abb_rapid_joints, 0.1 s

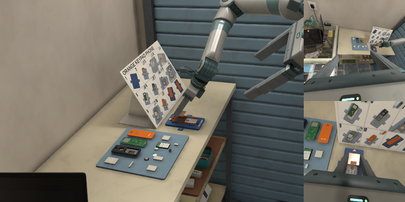R joints 58 80 -100 116 25 -61 -73, 477 -571 909, 40 -35 -85, -66 -76 0, 45. L joints 69 43 -32 133 -91 87 50, 515 110 1360, 38 -64 -66, -61 -71 34, 128. Torso joints 876. Base. Camera 996 878 1757, -24 -86 -46, -95 30 -8
T_ROB_R: MoveAbsJ [57.7,79.6,-100.0,116.5,24.9,-60.5,-73.0], vmax, fine, tool0;
T_ROB_R: g_MoveTo 44.7;
T_ROB_L: MoveAbsJ [69.0,43.4,-31.6,133.3,-91.4,87.5,49.5], vmax, fine, tool0;
T_ROB_L: g_MoveTo 128.0;
Set_torso [876.1];
Set_base [0.0,0.0,0.0];

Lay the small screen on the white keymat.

T_ROB_R: MoveAbsJ [57.1,79.0,-100.2,115.9,24.4,-60.5,-72.0], vmax, fine, tool0;
T_ROB_R: g_MoveTo 39.9;
